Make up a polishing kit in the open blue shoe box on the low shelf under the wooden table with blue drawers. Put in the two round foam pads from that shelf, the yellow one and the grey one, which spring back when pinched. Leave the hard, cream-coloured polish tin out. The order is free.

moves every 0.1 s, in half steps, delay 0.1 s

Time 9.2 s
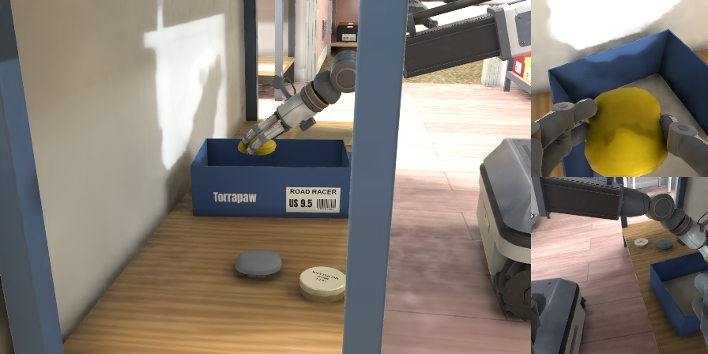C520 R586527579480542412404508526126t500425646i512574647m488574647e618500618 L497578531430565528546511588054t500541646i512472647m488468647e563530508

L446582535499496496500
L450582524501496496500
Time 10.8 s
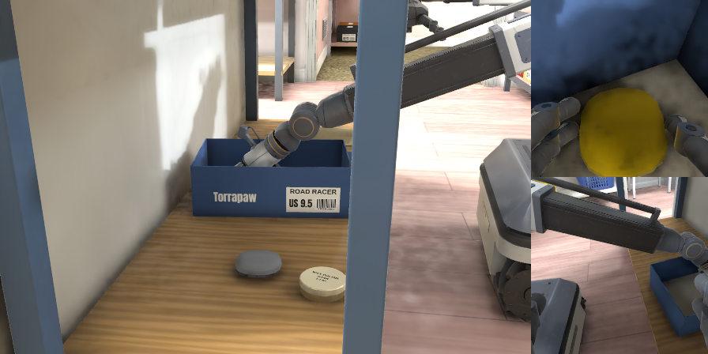C520 R586527579480542412404508526126t500425646i512574647m488574647e618500618 L481606540432569525543510590088t500554646i512449648m488449648e545553519

hold
hold
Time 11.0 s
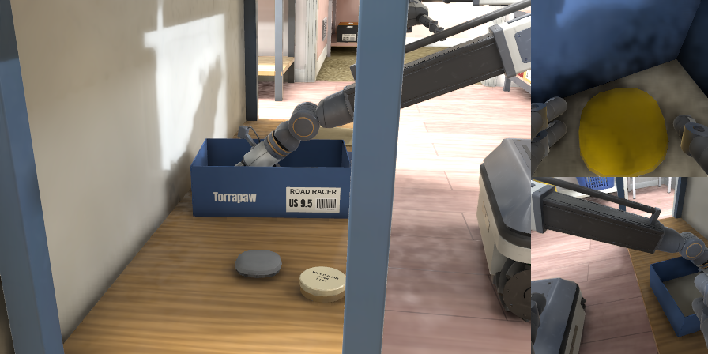C520 R586527579480542412404508526126t500425646i512574647m488574647e618500618 L481606540432569525543510590098t500558646i512444647m488443647e545553519

hold
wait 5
L504480501500502502500
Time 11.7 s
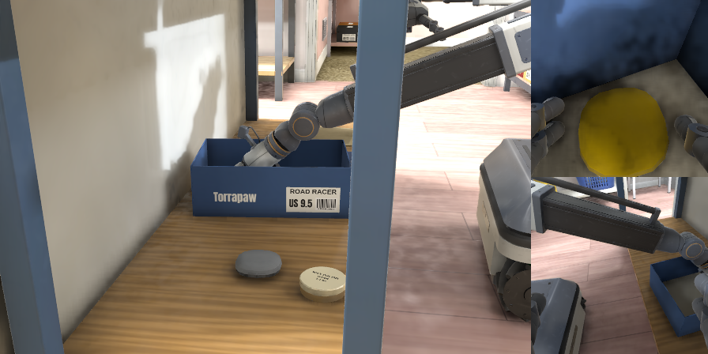C520 R586527579480542412404508526126t500425646i512574647m488574647e618500618 L481606540432569525543510590098t500558645i512444647m488443647e545553519

L510460500
L514434499499502504500
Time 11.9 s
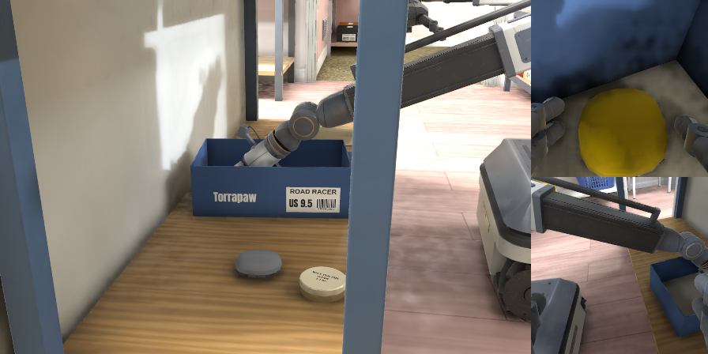C520 R586527579480542412404508526126t500425646i512574647m488574647e618500618 L482604540432569525543510590098t500558645i512444647m488443647e546550519

L515412495497504507500
L513400485498504509500
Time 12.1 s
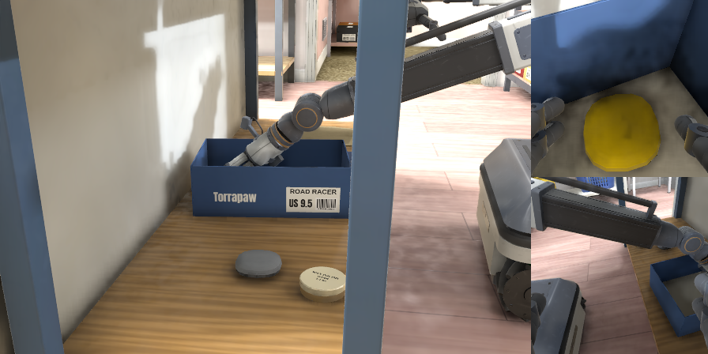C520 R586527579480542412404508526126t500425646i512574647m488574647e618500618 L484596540431568526544511589098t500558645i512444647m488443647e549543518

L508398470497504507500
L502408447499502504500
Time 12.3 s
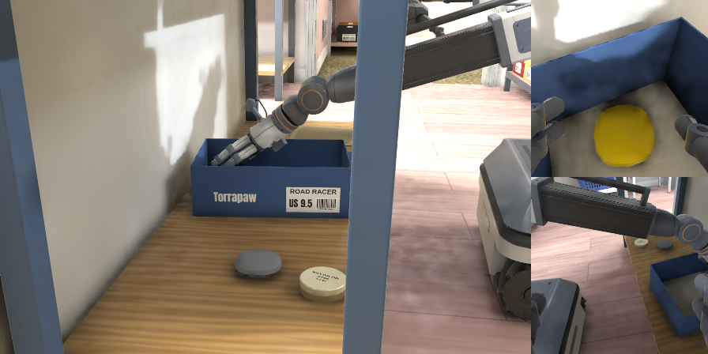C520 R586527579480542412404508526126t500425646i512574647m488574647e618500618 L485588539430566526545513589098t500558645i512444647m488443647e550539517

L495424425499498504500
L490448410500494502500
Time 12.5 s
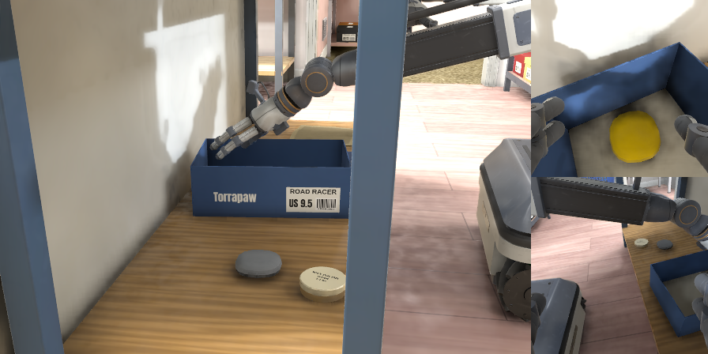C520 R586527579480542412404508526126t500425646i512574647m488574647e618500618 L485578533429565526545514588098t500558645i512444647m488443647e552531512

L490468398500492502500
L491484392502490500500
